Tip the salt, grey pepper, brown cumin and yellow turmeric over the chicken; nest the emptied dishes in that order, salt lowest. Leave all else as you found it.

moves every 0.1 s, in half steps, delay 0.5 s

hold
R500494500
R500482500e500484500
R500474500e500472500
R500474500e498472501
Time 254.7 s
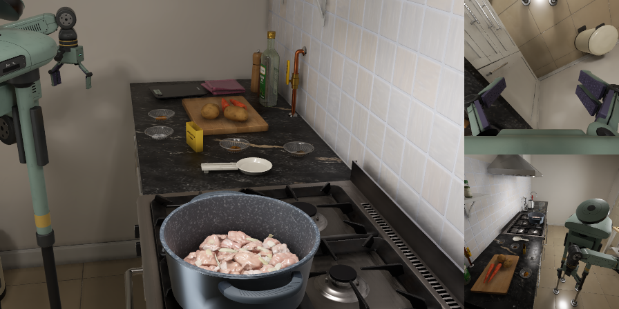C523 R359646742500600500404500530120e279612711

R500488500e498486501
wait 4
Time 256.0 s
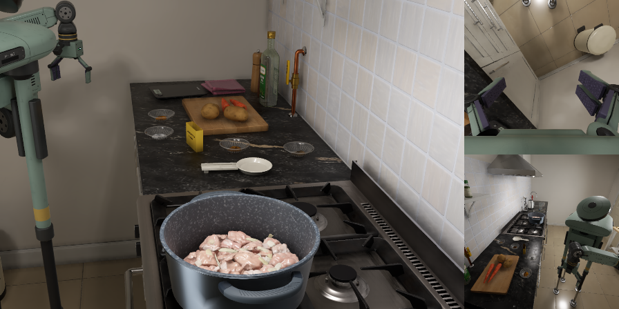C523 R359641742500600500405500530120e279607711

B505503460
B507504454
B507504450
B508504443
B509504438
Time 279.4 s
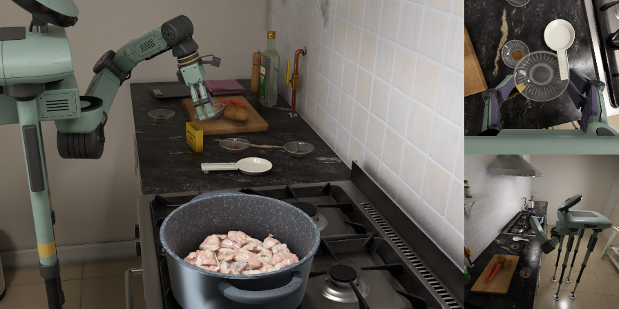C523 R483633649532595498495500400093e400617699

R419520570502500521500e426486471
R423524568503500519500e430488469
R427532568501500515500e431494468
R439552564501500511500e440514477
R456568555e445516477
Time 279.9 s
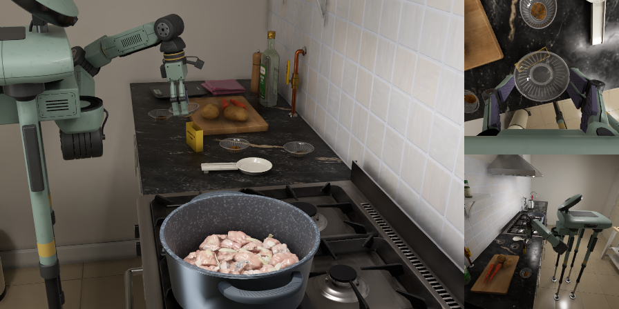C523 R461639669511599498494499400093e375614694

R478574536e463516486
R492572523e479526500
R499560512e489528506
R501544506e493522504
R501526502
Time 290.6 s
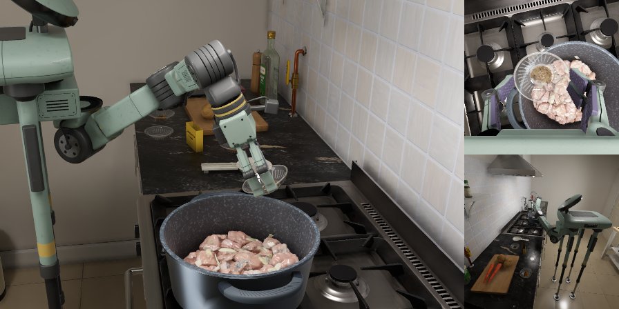C523 R519617496547588499498500400094e466596579

R494494463500502462500e499520480
R497496472498500462500e502516487
R496498480498500462500
R498496488500500462500
R500496496499500464500
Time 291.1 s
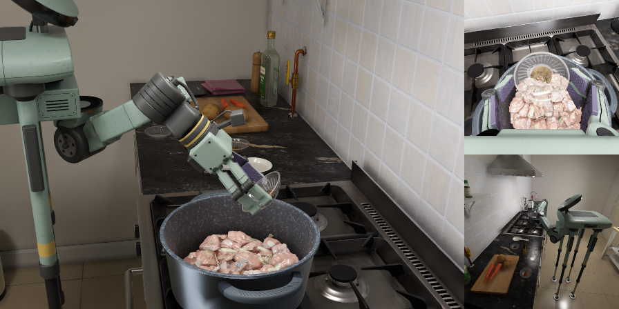C523 R515616478577564498498500400094e463602566

R497496499499500464500
R494496501501500463500
R491496500501500463500
R488496499498500462500
R488492499499500464500
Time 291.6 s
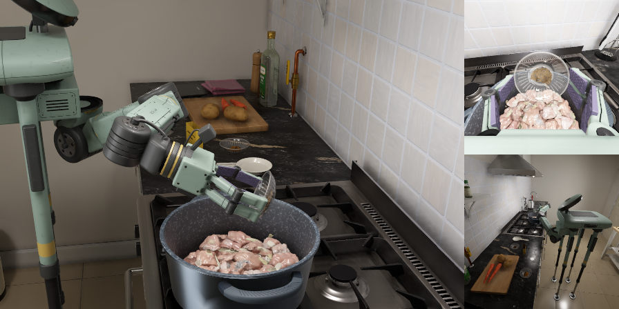C523 R514615473593535498498500400094e463605564

R487488500499498464500
R487478500499498464500e485492490
R489468501499500464500e485486492
R489462501499500469500
R494466501500500478500
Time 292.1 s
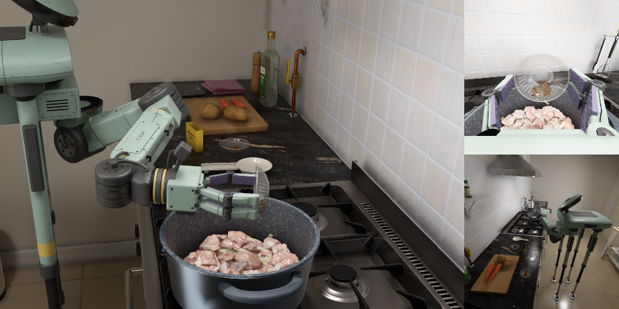C523 R512614473600501497497500400094e463605564

R496474500501500484500
R496482500501500488500
hold
R500496500499500498500
hold
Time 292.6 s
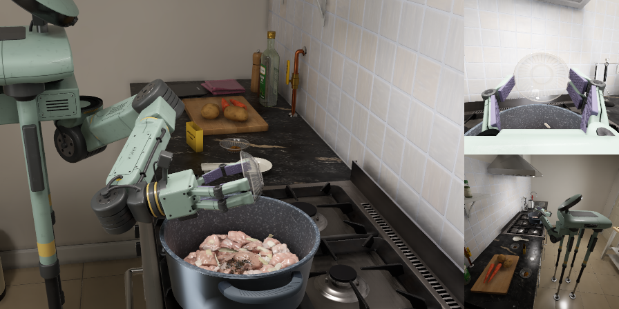C523 R509605473595468498498500400094e460603562

hold
hold
hold
R498504522501500506500
R496510548500500513500
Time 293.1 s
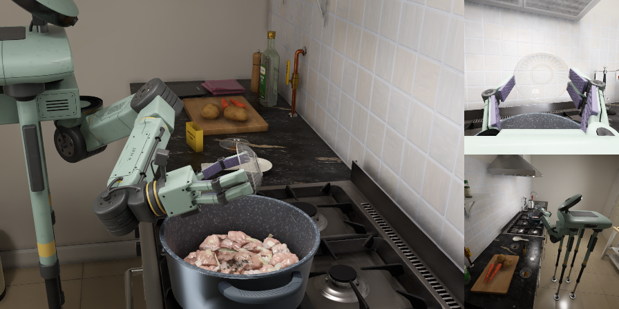C523 R508603473593463498497500400094e459602562

R495512573500500518500e530476566
R495514589500500522500e540486581
R494516600501498527500e544490592
R493516607499498528500e538492598
R492518610499498528500e530492600
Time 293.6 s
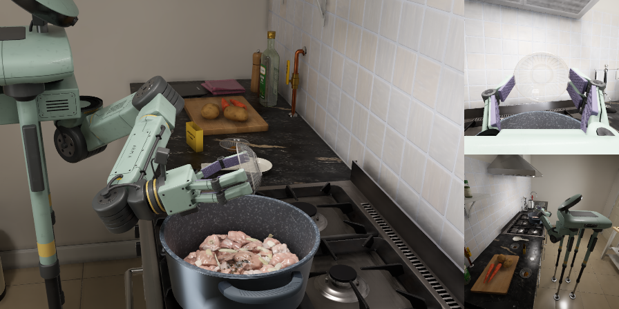C523 R508604479594467497497500400094e461600567

R492518606501498529500e523494599
R492518606501498529500
R492520610500498530500
R491518608499498528500
R492518606501498527500
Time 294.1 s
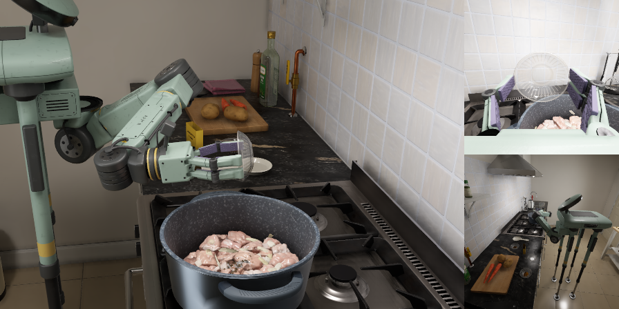C523 R506608505599491496496500400094e471596592

R492518606501498529500
R492518610501498529500
R491518611501498527500
R491518607501498527500
R492516606501498529500e466528611
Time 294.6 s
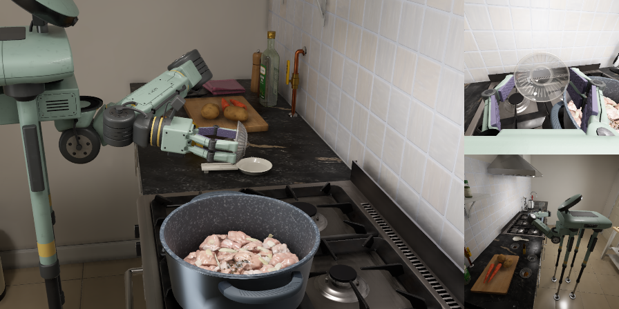C523 R503613535599517496496500400094e475598621

R491516608501500529500e439512620
R489516608501500527500e428514617
R489516608501500527500e418518611
R491518607501500527500e419530599
R491516607501498527500e413530589
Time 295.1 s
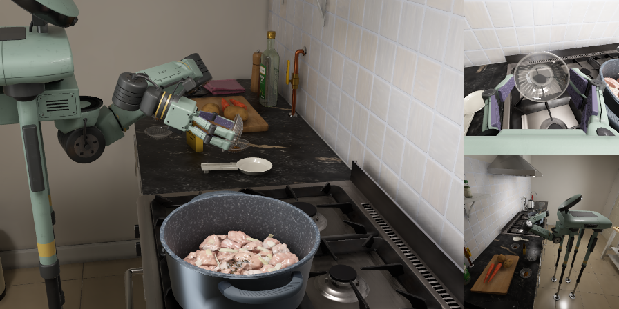C523 R501618561592539496496500400094e474606645

R491516608502498526500e402524581
R490514605502500526500e407526567
R488516606502500526500e417538557
R488516606501500524500e411528547
R483516601501500524500e414522538
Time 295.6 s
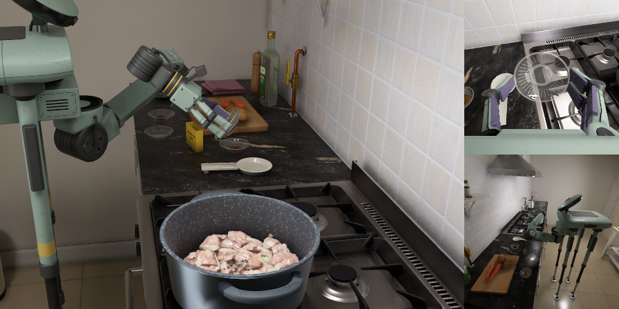C523 R498623591579561496495499400094e454612677

R473516603502500526500e407508529
R461520597501498524500e396498521
R448520595501498524500e397500516
R437518583501500524500e404498507
R426518575501500524500e388478493
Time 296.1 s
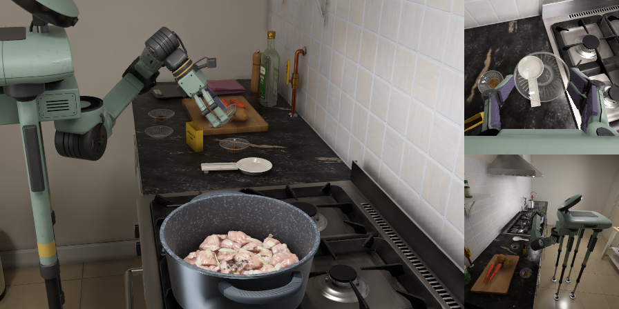C523 R495627623560580496495500400094e424622697

R416520564503500523500e384476486
R409520559503500523500e389478477
R409518555501500524500e394478470
R405518552501500524500e400482464
R405518552501500524500e403482458
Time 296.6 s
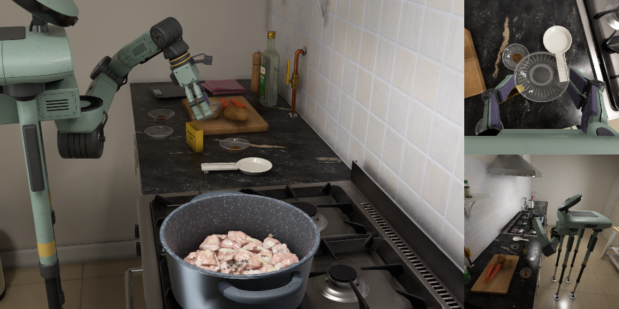C523 R482632646543590497495499400094e402623701

R409520550500500522500e406480450
R408520553502500521500e410482445
R412520555502500521500e421482444
R423524565501500520500e442490454
R438528576502500517500e454488459
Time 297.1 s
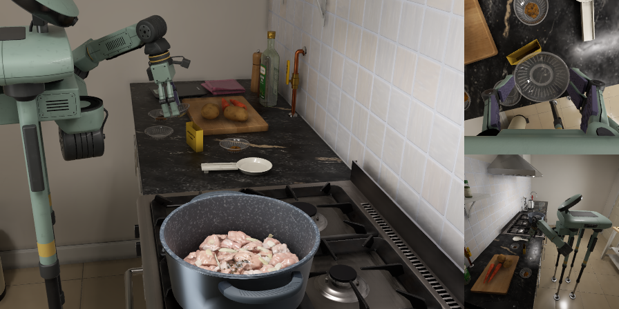C523 R454638663521598499494500400094e365617692

R459528573502500512500e474492475
R480524560e491506496
R493518542
R498510526503500501500
R501504515
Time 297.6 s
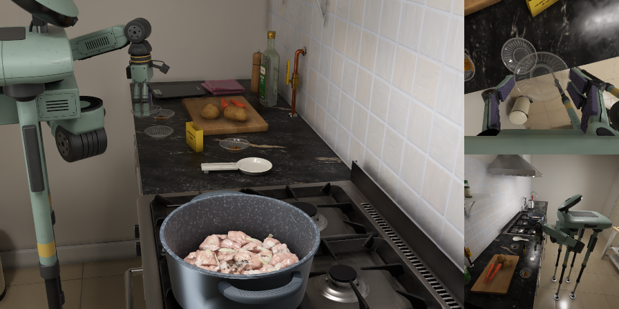C523 R432645680503600499494499400094e345614679

R502502508
hold
hold
hold
R520506499
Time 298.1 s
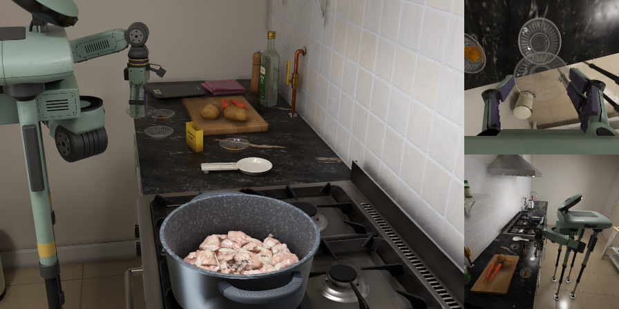C523 R429649691500600500494500400094e344616679

R540514499
R554526499
R555534498
R544542497
R526544498
R511538499
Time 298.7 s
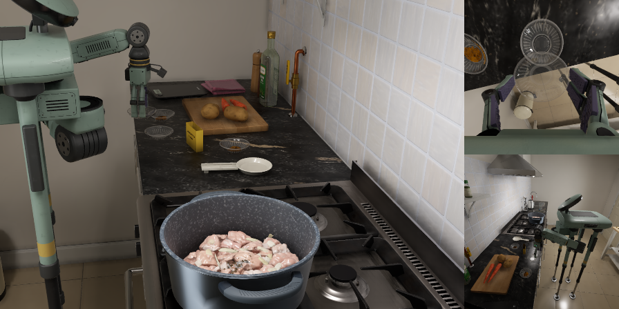C523 R432650691500600500494500400094e347615681

R503528501
R500520500
R500514500500500500515
hold
hold
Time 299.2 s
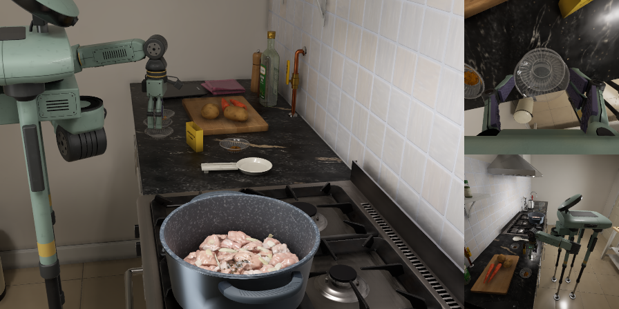C523 R443661691500600500494500400094e355617687

hold
hold
hold
hold
hold
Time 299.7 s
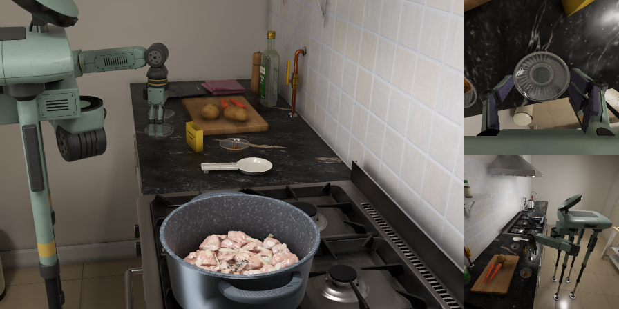C523 R443665691500600500494500400100e354619687

R504478498500500500511
R507454496
R517432493
R530420489
R552424479e563464517
R574438473500498500500e587482531
R589464467e599490534
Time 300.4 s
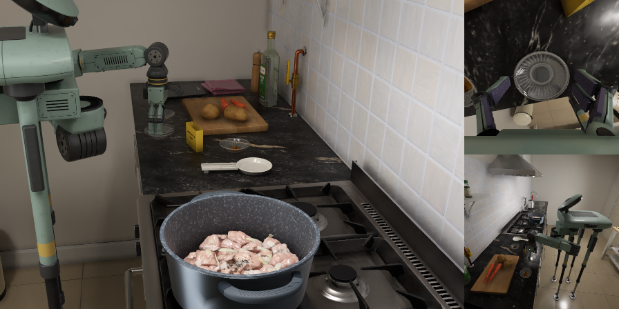C523 R444661691500600500494500400110e355616687

R596486463e606496530
R599496461e606492521
R603500459e602484510
R601506460499498498500
R599514461
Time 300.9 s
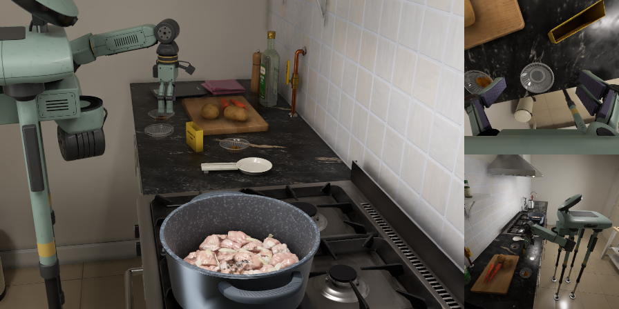C523 R457643685500600500495500400120e374608692

R596526463
R589534467
R572538473
R557536479
R536528488
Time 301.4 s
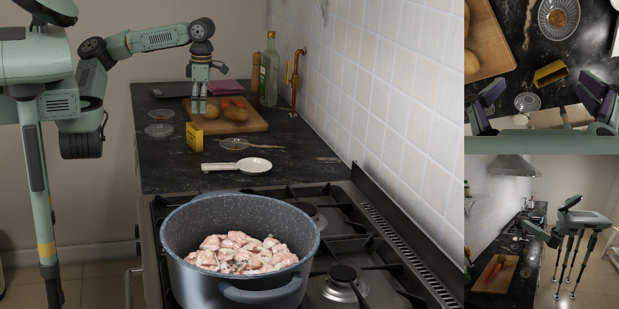C523 R484642674499600499496499400120e403605694

R521518493
R512510496502498499500
hold
R502502499
hold
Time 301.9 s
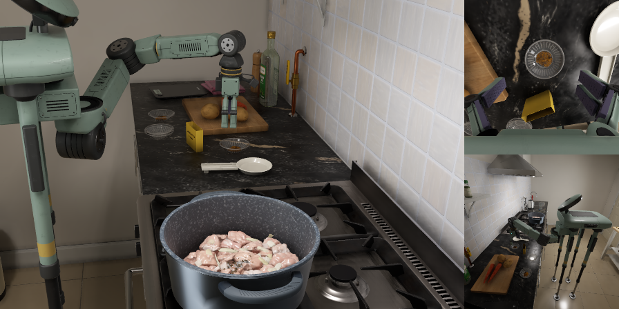C523 R503650667499600499496499400120e419606692

hold
R500520500500500500489
R499540498
R499552498
R499552498
R500540500
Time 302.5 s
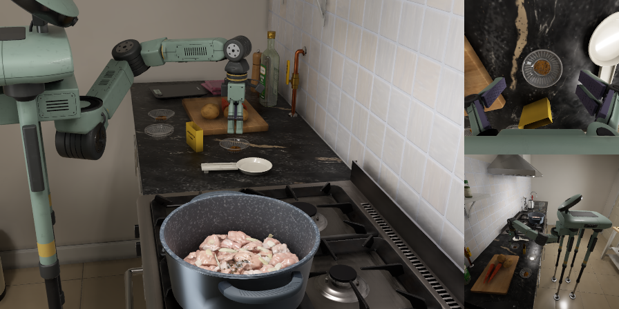C523 R507653666500600500497500400120e422607692

R500526500
R499512498
hold
R500500500
R500500500499500498481
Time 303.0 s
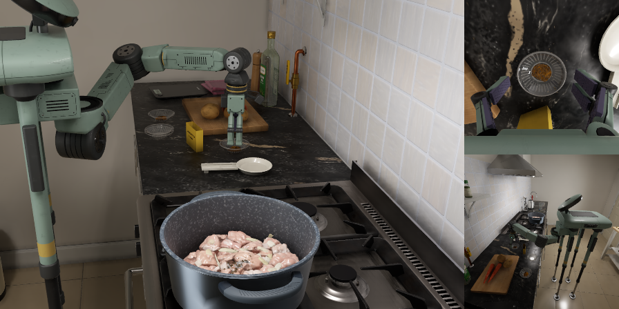C523 R506663665499600500497500400109e421611694

hold
hold
hold
hold
hold
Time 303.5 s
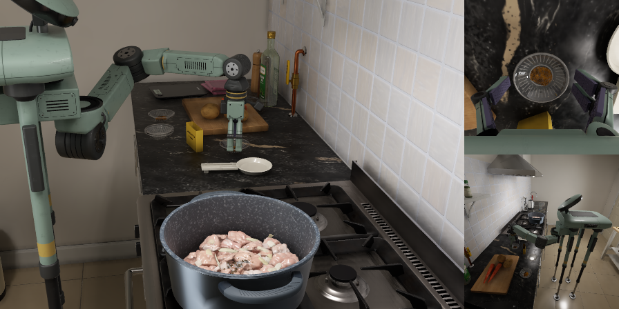C523 R506667665500600500497500400109e421613695

R500498500
R500490500500502500495
R500478500
R500468500
R500462500
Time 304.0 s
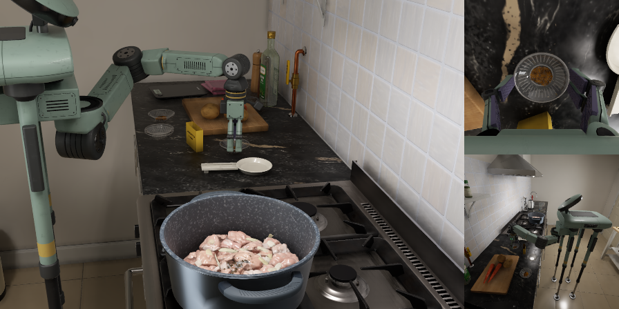C523 R506667665500600500497500400093e421613695

R500466500
R500474500
R500486500
hold
hold
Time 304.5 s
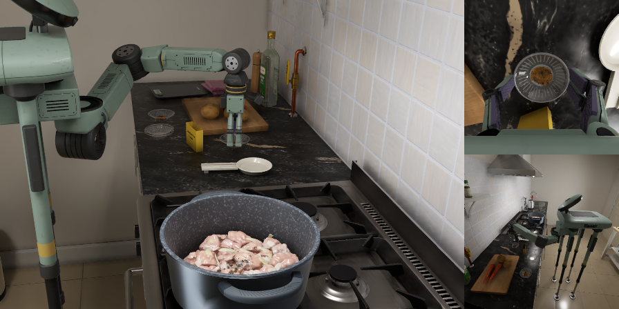C523 R506660665500600500496500400093e421610694

R501482488
R501460472
R501444450e525486487
R501436434501498502500e537494485
R502442422
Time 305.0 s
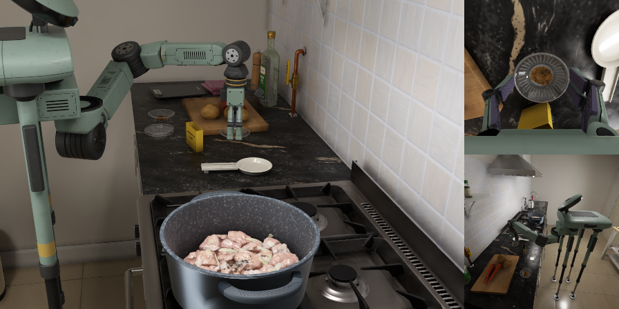C523 R506657665500600500496500400093e421609693

R503448408
R502462402e548484470
R503472399e556500473
R505480398e554490465
R505482393e553484459
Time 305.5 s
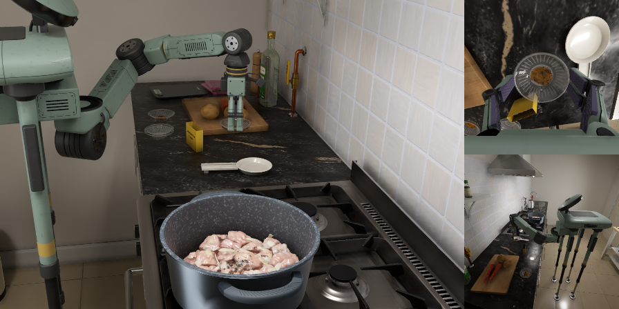C523 R507644653500600500497500400093e426606690

R503482390e564498458
R505482393e563500453
R505484398e555492446
R503482394e563502440
R503482394e559502435
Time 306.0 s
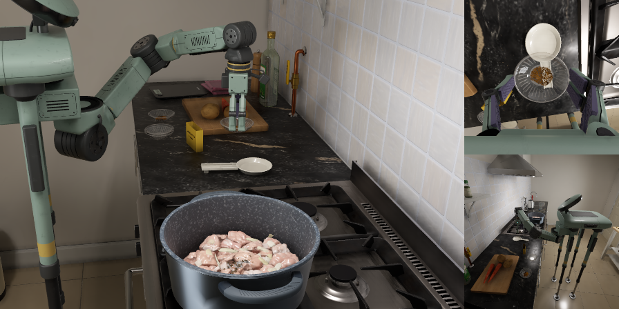C523 R507635625500600501497501400093e439601681

R505484393
R504484392
R503482394e550502419
R504482396e550510415
R505486393
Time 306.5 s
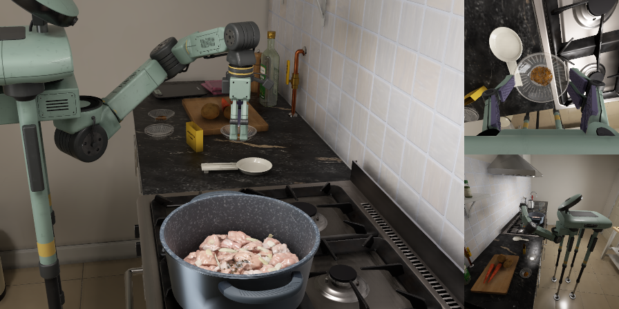C523 R508630596500600500497500400093e457599666

R503486394
R502484393
R506484395498500496500
R507486393497500495500
R505488393499500485500
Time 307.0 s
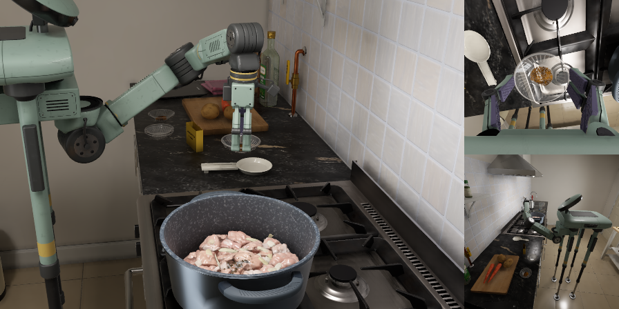C523 R509625566499600501497501400093e470598642

R505488393499500473500e492496416
R507486393498500465500e491500419
R509490393497500463500e485502420
R510490395498500462500e479504421
R508490399499500460500e477502422
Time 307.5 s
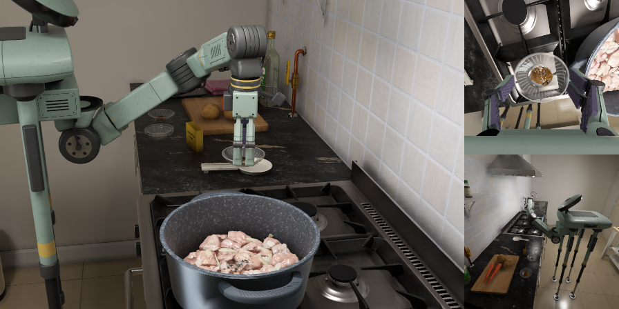C523 R510621536502600500497500400093e474595614

R508490408499500460500e475504432
R509492414497502461500e479510439
R509494423497502461500e486520444
R508494430499500460500e487526450
R507494440499500460500e488520459
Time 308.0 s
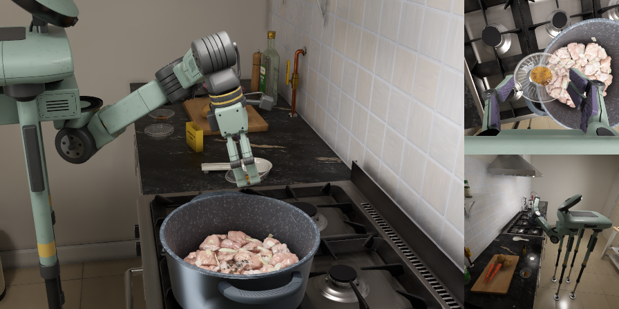C523 R512618504536593500498501400093e469595585

R506494447499502460500e491518466
R507494458498502462500e496520475
R506496463498500462500e497518481
R504496473500500462500e503520485
R502496478500500462500e505520493
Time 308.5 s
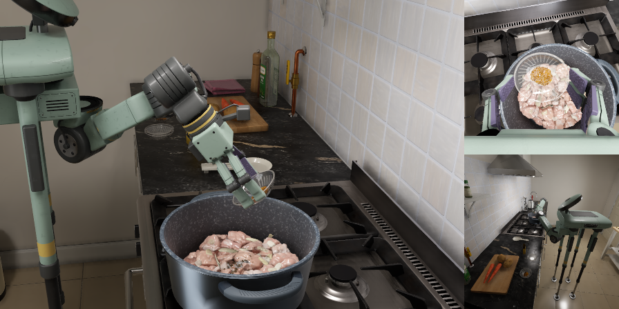C523 R513616483567574499498500400093e463600569

R502496487498500462500e506512499
R502496495498500462500
R499496498498500462500
R493498499501500463500
R489498501501500463500
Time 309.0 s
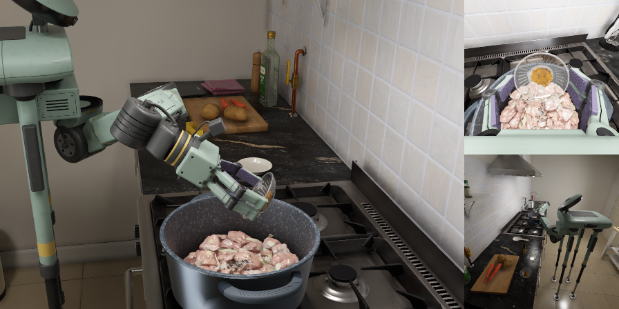C523 R514615475587549498498500400093e463604564

R489496501499500464500
R489492501499500464500e493496495
R488486499500500462500e486490491
R487476500501500463500
R488468502500498466500
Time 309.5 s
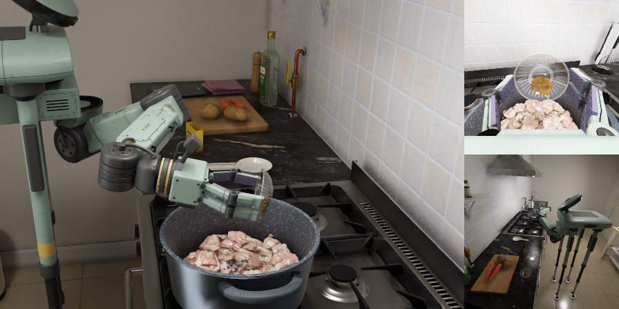C523 R513614473599515498498500400093e464606564

R489464501498500470500
R493464499499500476500
R494472501500500482500
R496482500501500488500
hold
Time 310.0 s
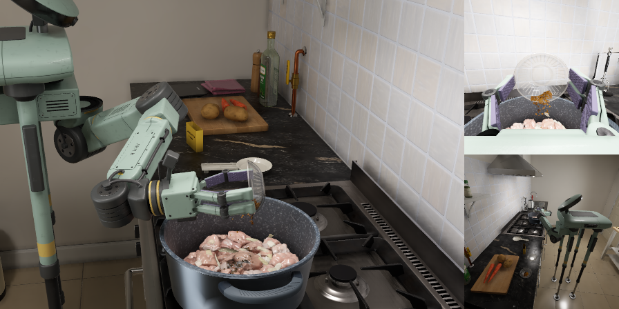C523 R510609474597477498498500400093e461605563

R500498500
hold
hold
hold
hold
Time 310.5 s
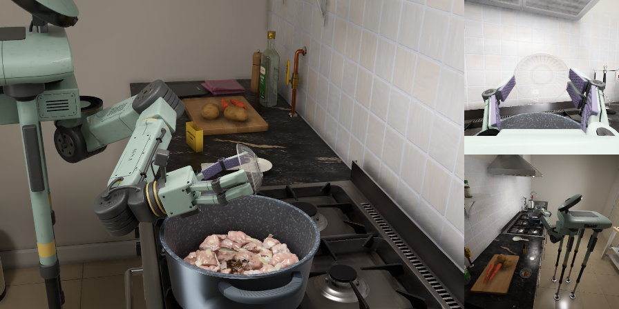C523 R508603473593463498497500400093e460603562

hold
hold
hold
hold
hold
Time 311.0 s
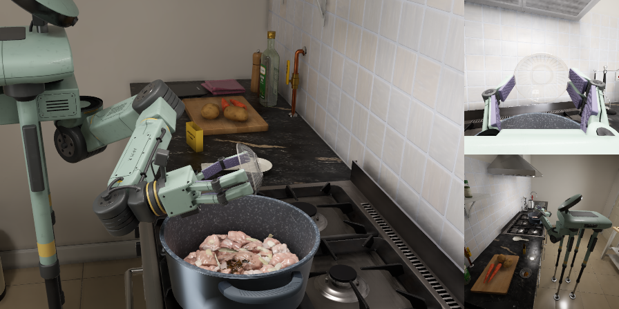C523 R508603474593463498497500400093e460603562

R498504522500500504500
R496508548499500512500
R497510572499500519500
R496514590500498525500e534476582
R493516599501498527500e540488590
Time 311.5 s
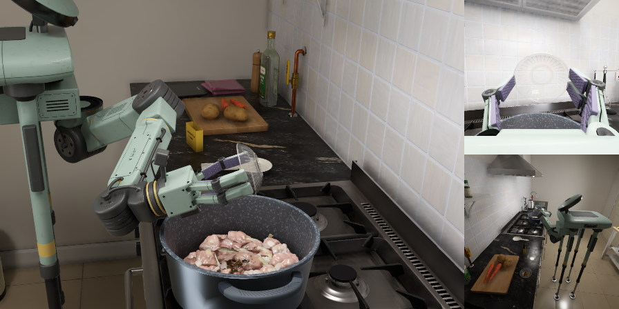C523 R508603474593463498497500400093e460603562

R492518606501498527500e538490598
R491518608501498527500e530490600
R491518608500498530500e524494601
R492518610500498530500
R493518607501498529500
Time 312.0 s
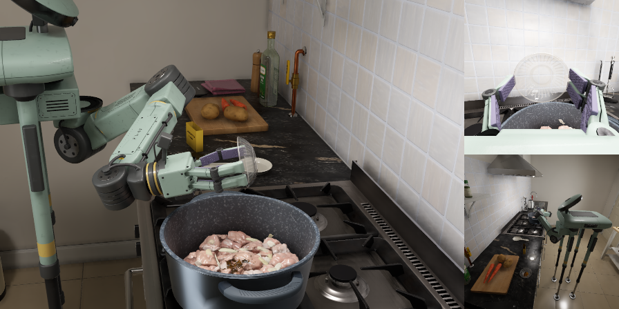C523 R507606491597478497497500400093e466598576

R493518607501498527500
R493516607501498527500
R492516606501498529500
R491516608501498529500
R491516608501498527500
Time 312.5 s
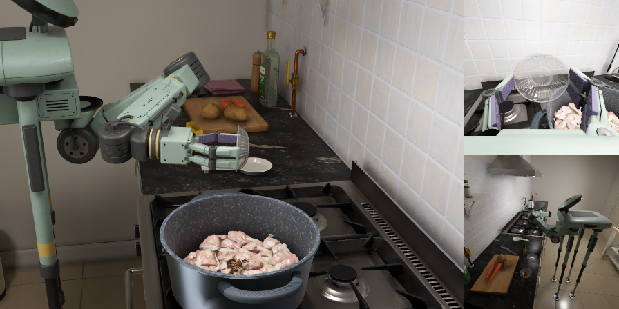C523 R505611520600504496496500400093e474596604

R491516608501498527500
R491516611501498529500e465528613
R491516611501498529500e441512619
R491516607501498527500e429512614
R491516607501500527500e419518608
